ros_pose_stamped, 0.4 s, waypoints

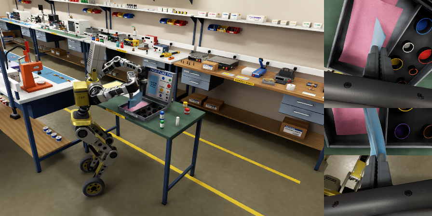R 348 -87 171, 1 0 -100, 70 -72 1, 2. L 480 41 170, -1 0 -100, 70 -72 0, 2. Base. Camera -137 -1950 1019, 35 83 -44, 93 -37 5
right_pose: {position: {x: 0.3482, y: -0.0874, z: 0.1713}, orientation: {x: 0.927, y: 0.375, z: 0.003, w: 0.002}}
right_gripper: {position: 0.0023}
left_pose: {position: {x: 0.4803, y: 0.0414, z: 0.1697}, orientation: {x: -0.927, y: -0.375, z: 0.004, w: 0.001}}
left_gripper: {position: 0.0023}
base: {forward: 0.0000, left: 0.0000, turn_left: 0.000}

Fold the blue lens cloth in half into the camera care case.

right_pose: {position: {x: 0.3806, y: -0.0865, z: 0.1693}, orientation: {x: 0.956, y: 0.293, z: 0.001, w: 0.002}}
right_gripper: {position: 0.0019}
left_pose: {position: {x: 0.5330, y: 0.0173, z: 0.1683}, orientation: {x: -0.956, y: -0.293, z: 0.000, w: 0.001}}
left_gripper: {position: 0.0014}
